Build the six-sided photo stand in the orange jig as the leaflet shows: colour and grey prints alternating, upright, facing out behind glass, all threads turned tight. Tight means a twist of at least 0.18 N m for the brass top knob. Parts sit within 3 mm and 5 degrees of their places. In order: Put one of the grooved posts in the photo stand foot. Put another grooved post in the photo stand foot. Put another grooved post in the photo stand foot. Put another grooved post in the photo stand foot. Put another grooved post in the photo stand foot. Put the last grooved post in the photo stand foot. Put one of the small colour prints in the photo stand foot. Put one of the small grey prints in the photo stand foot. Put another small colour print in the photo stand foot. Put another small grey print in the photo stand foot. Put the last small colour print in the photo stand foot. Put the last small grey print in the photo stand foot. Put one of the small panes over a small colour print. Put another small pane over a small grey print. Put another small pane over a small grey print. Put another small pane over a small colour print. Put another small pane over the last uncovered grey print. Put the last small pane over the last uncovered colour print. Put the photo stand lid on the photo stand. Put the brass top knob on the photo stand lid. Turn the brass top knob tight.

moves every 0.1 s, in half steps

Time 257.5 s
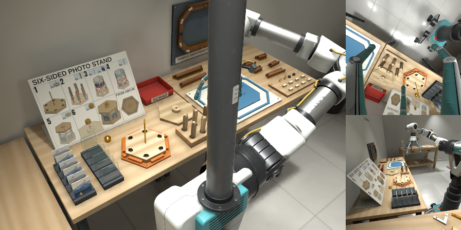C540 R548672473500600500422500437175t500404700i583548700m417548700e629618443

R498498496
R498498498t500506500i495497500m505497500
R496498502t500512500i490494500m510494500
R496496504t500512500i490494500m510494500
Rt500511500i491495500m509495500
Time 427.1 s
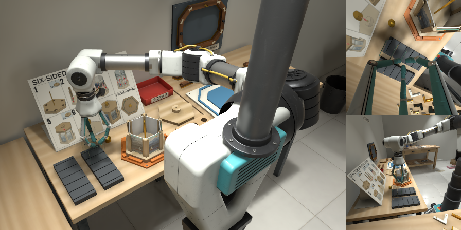C540 R434702451502600498560497420014t500487699i512507699m488507699e522626461

hold
hold
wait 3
R502514496
R502528496
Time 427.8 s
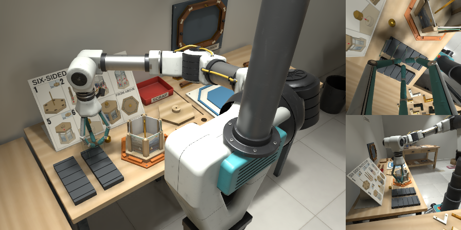C540 R434702451501600498560498420014t500487699i512507699m488507699e522626461

R502540496
R500538496t500502500i498499500m502499500
R500528496t500504500i496498500m503498500
R500516498m503498500
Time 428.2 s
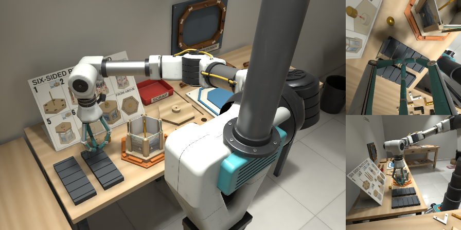C540 R434708450502600498560497420012t500488699i511506699m489506699e522629459

Rt500504500i496498500m504498500
Rt500504500i497498500m504498500
Rt500500501i497498500
Rt500499500i496497500m499500500
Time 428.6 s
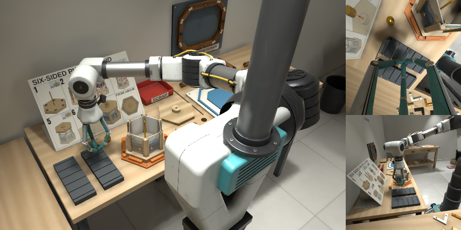C540 R434709451501600498560498420003t500492700i507504700m494504699e522629459

Ri496497500
Rt500505498i496498498m504497498
R500498496t500512496i490494494m513493495
Rt500517493i483489490m520489491
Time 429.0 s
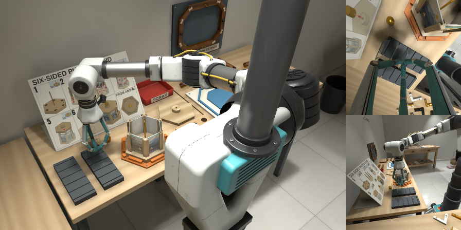C540 R434709451501600498560498420002t500491699i504503699m494504699e522629459

Rt500517493i481488490m520488490
Rt500515494
Rm519488491
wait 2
R500468498500496500500t500515494
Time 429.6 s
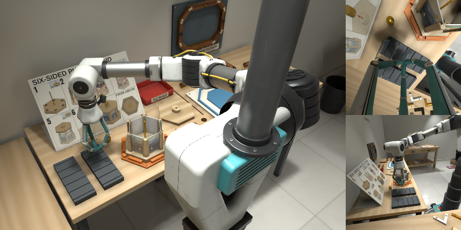C540 R434709450501600498560498420000t500494698i504503698m496503698e522629459

R500434500500488502500
R504390506498466504500
R515364515496442506500
R538356536494420506500
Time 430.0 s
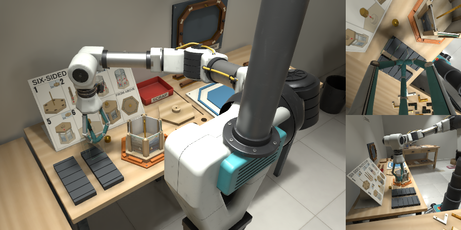C540 R435696452500600497570498429000t500494698i504503698m496503698e524623462

R563364559492408506500
R588388582490402504500
R604414595490402504500
R606446595490410502500
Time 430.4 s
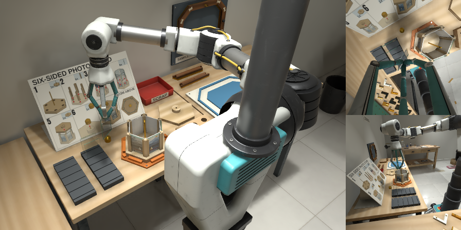C540 R447677463499600493596499472000t500494698i504503698m496503698e536613470

R596472586492424502500
R569502561494444500500
R540526536496464500500
R517530513
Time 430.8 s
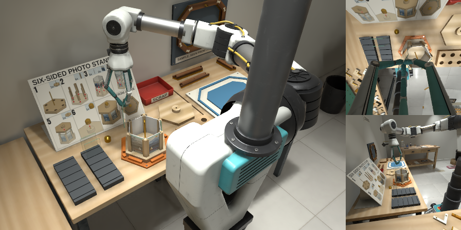C540 R460676474501599489600500508000t500494698i504503698m496503698e547612472

R504520502500492500500
hold
hold
hold
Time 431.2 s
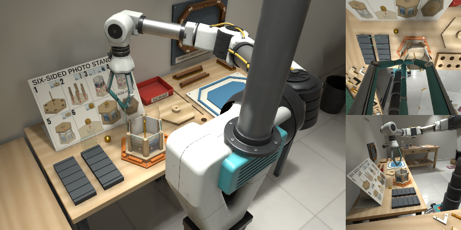C540 R460678475501599489599500511000t500494698i504503698m496503698e547613472

hold
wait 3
R502498498
R506500500498500500500
R508502500
